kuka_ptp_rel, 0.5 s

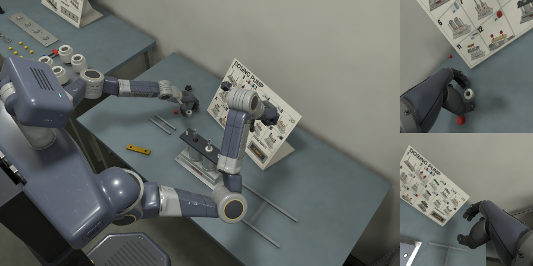R joints 38 76 -40 83 41 -103 26, 593 -294 1232, 0 0 -100, 99 -17 0, 43, tips 15 18 125, 23 76 126, 6 76 126, -10 40 67, -21 39 59. L joints 19 69 -100 43 62 -33 32, 691 134 887, 0 0 -100, -99 17 0, 42, tips 15 -18 125, 24 -75 125, 6 -75 125, -10 -40 66, -21 -39 60. Torso joints 689. Base. Camera -69 -629 2123, 45 41 -79, 67 -74 0

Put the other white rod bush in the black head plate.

R: GRIP(43.5)
L: PTP_REL {A1 -0.17, A2 -0.37, A3 0.06, A4 -0.49, A5 -0.06, A6 0.33, A7 -0.21}
L: GRIP(31.8)
L: SET_thumb({thumb_x -0.1, thumb_y -6.8, thumb_z 0.0})
L: SET_index({index_x 0.0, index_y 4.0, index_z 0.0})
L: SET_middle({middle_x 0.0, middle_y 5.1, middle_z 0.0})
